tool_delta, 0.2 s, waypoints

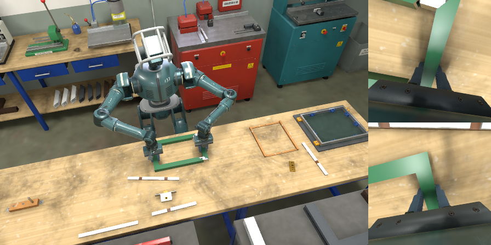R -249 1333 938, 1 100 -1, -98 0 -20, 30. L 47 1334 1002, -1 100 -1, 98 1 20, 30. Base. Camera 2250, -4 73 68, 100 5 0

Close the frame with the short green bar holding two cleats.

R500500500500500500471 L499490500500500500470 B500500500
